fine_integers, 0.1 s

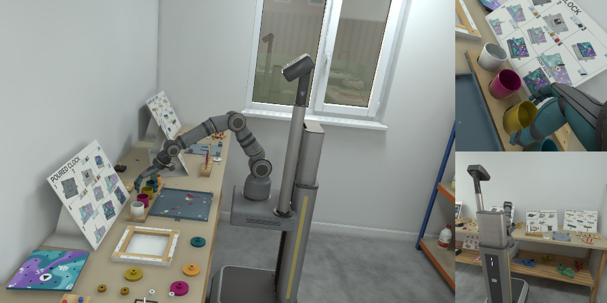R 559 203 877, 0 0 -100, 93 38 0, 66, tips 13 0 105, 18 79 106, 3 78 105. Base. Camera 177 1662 1625, 3 -94 -34, -99 -6 9
55932,20258,87739,-17505,-26031,-6,6612,1275,-29,10453,1825,7869,10557,328,7818,10517,0,0,0

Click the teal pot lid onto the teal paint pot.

54197,22173,91492,-16820,-26484,4,6665,1264,-16,10455,1820,7890,10554,334,7825,10517,6,-4,0
